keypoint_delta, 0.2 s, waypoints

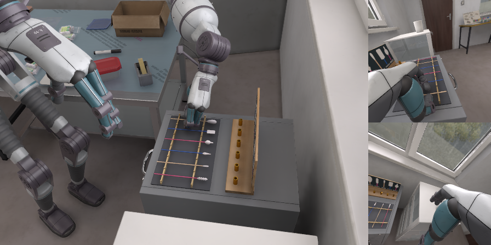R -207 381 443, 0 100 0, 82 0 -57, 119, tips 21 -14 152, 30 130 154, 6 130 155. L -41 743 773, -35 93 -6, -3 5 100, 2, tips 24 -42 133, 27 -75 135, 8 -55 93. Camera 1492, -5 69 72, 100 7 0

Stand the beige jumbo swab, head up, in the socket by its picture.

R500500500 L500506501500499498501499498t500501501i500500501m500499500
